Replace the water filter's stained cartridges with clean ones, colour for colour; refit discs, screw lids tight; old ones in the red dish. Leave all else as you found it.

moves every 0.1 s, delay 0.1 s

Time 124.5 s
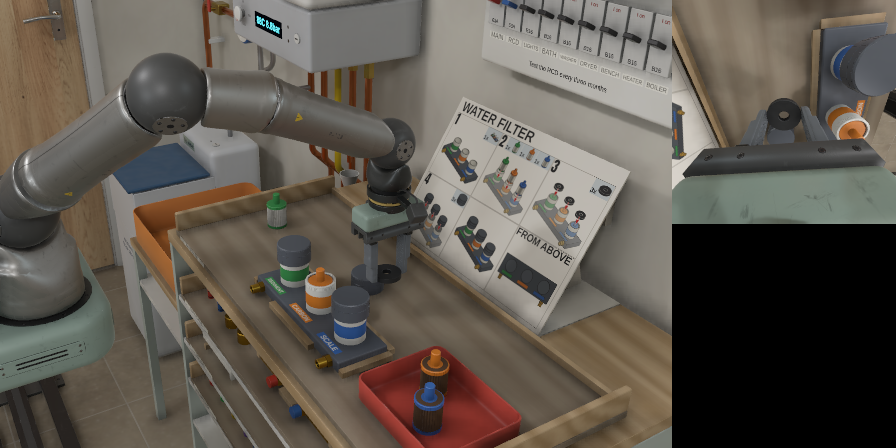C528 R518663519501600500414501449048e445571477

R446485491
R447496492
R462501494
R479501497e486493495
R491501498e495499496
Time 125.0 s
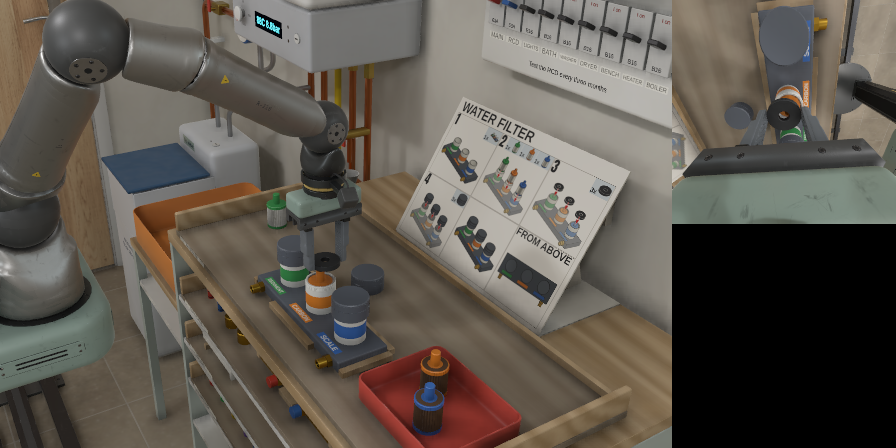C528 R496659516501600500414500449048e427558474

hold
hold
hold
hold
R501503500
R502508501
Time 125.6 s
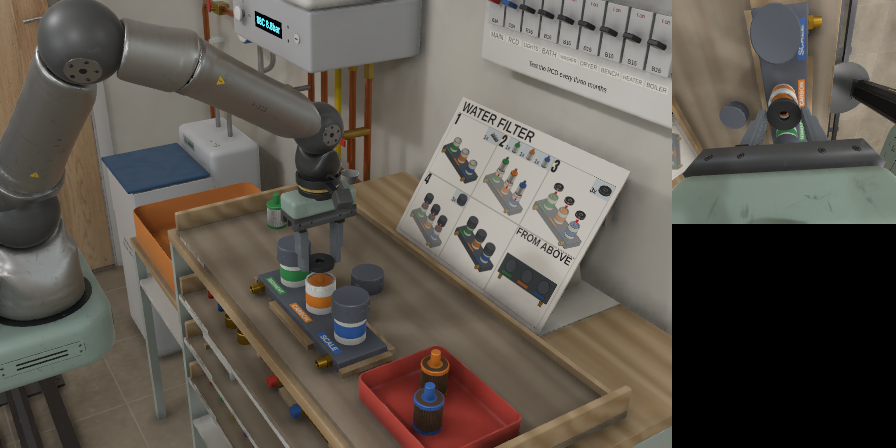C528 R495659515500600500414500449048e427558474

R502512501
R501514500
R500511500
R500507500
hold
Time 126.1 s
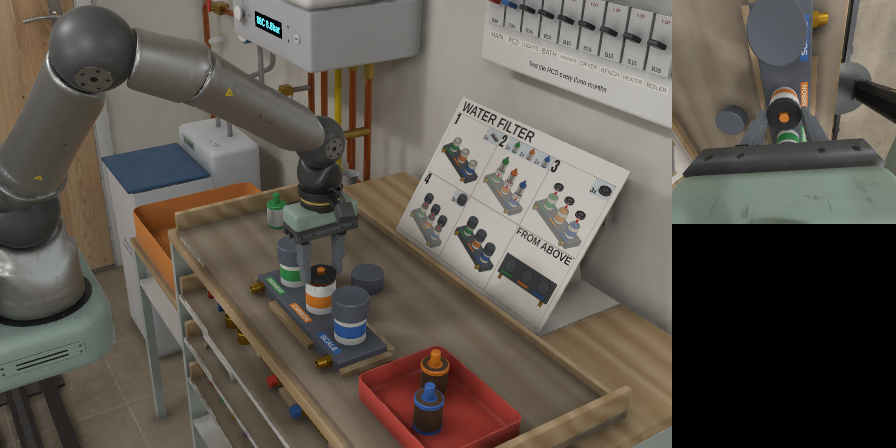C528 R495666516500600500414500449048e430560473

R500501500500500500515
hold
hold
hold
R500499500
R500492500
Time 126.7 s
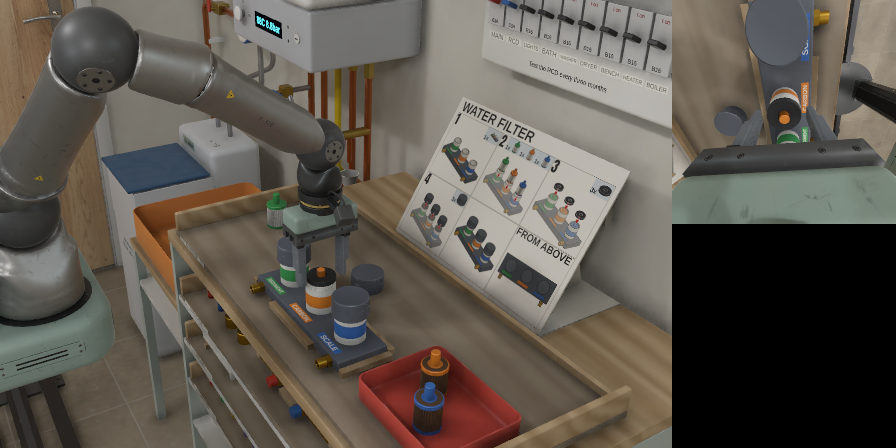C528 R495666516500600500414500449063e431560473

R501485501
R506483507
R513486515500500500511
R523492527
R530497535
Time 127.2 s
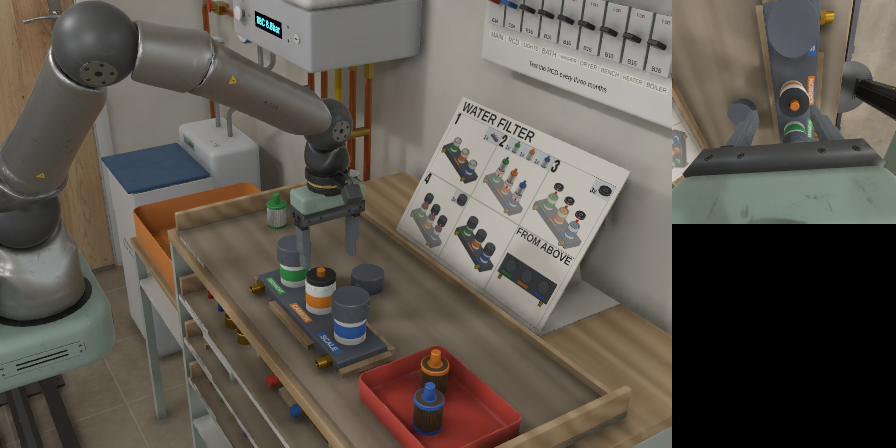C528 R501659522500600500414500450074e433560477

R533506539e538523518
R531516536
R523527527
R514533517
R506527507
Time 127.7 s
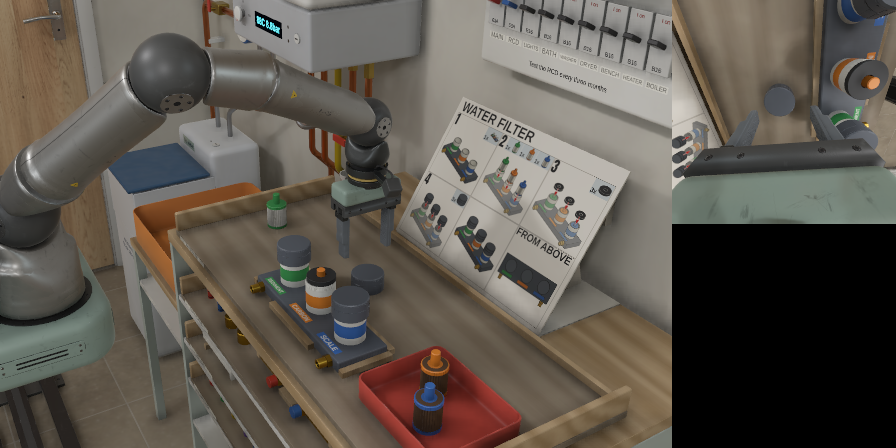C528 R515669539500600500414500449074e451573487

R502516502
R500506500
hold
hold
hold
hold
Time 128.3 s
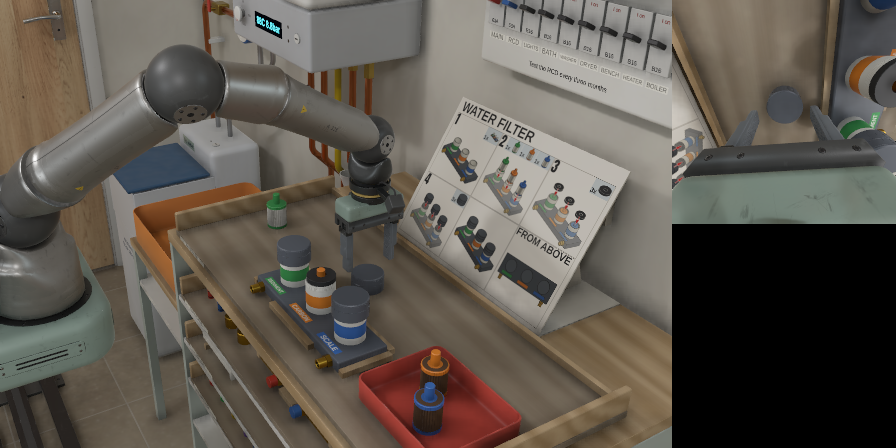C528 R516673539500600500414500449074e453575487

R500512499
R499523499
R499522499
R500515500
R500509500
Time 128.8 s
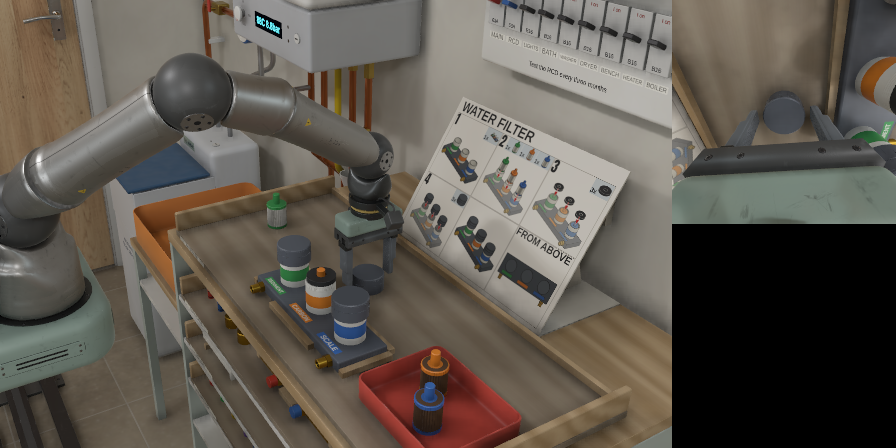C528 R515682539500600500414500449074e456578487

R500503500500500500460
R499499500500500500460
R500499500500500500460
R500500500500500500490
R500498500500500500490
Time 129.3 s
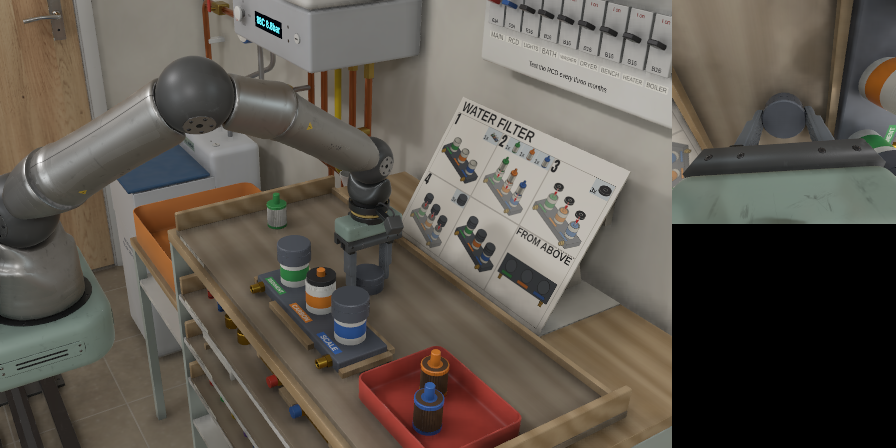C528 R515682539500600500414500449058e456579487

R500487500500500500490
R499474499500499500500e491490495
R495457494500496500500
R490448487500492500500
R478454475500483500500
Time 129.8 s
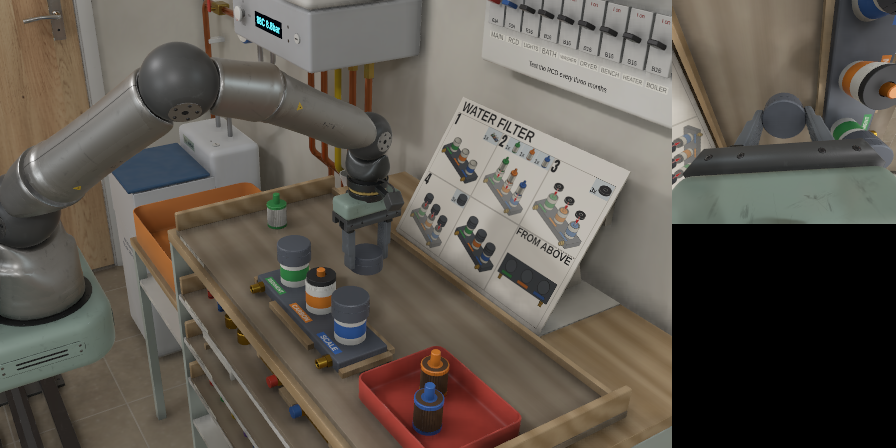C528 R513665536501600500417500444058e448570484

R468470464500475501500e462478468
R464485459500472501500
R466496461500472501500
R475500472500480501500
R486501484500489501500
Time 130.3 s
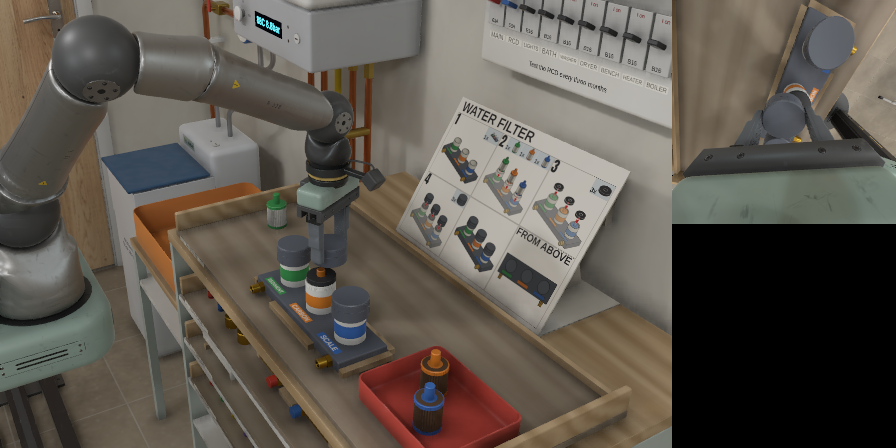C528 R496657516500600500452500412058e429562469

R495501494
R499500498500499500500
R500500500
hold
hold
hold
